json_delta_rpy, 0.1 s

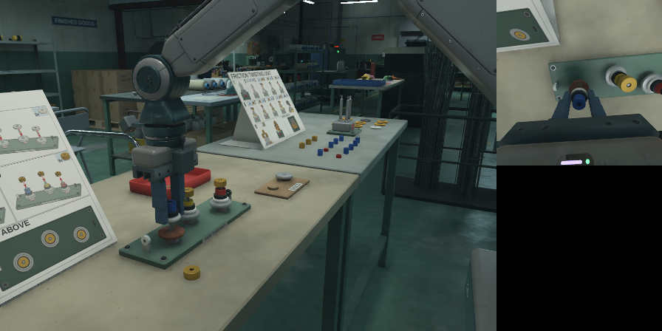R 632 52 67, -1 0 -100, -2 -100 0, 33. Base. Camera 232 543 326, 44 -86 -27, -89 -46 0

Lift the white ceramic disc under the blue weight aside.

{"arm": {"position": {"x": 0.4, "y": 0.0, "z": 9.9}, "grip": 0.00}}
